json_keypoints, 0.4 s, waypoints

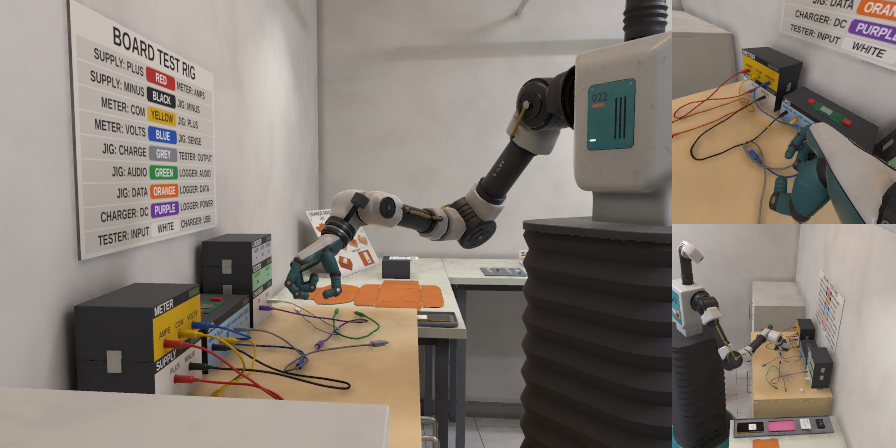R 453 -325 968, 9 43 -90, 98 -18 1, 14, tips 17 26 106, 17 68 107, 7 44 74, -10 40 66, -21 39 59. Base. Camera 892 623 1198, -45 -89 -8, -89 45 -1
{"arm": {"points": [442.8, -376.8, 1076.0, 436.2, -322.3, 967.9, 469.8, -328.6, 968.1], "thumb": [16.8, 26.5, 106.5], "index": [17.2, 67.6, 107.4], "middle": [6.6, 43.6, 74.3], "ring": [-9.7, 40.5, 65.9], "little": [-21.0, 38.9, 59.5]}, "base": [0.0, 0.0, 0.000]}

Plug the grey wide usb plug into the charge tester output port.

{"arm": {"points": [440.7, -356.2, 1065.3, 409.3, -310.4, 957.6, 441.9, -300.7, 957.6], "thumb": [16.7, 26.4, 106.2], "index": [17.1, 68.1, 107.4], "middle": [6.6, 43.8, 74.1], "ring": [-9.8, 40.4, 65.0], "little": [-20.8, 38.8, 59.5]}, "base": [0.1, -0.1, 0.000]}
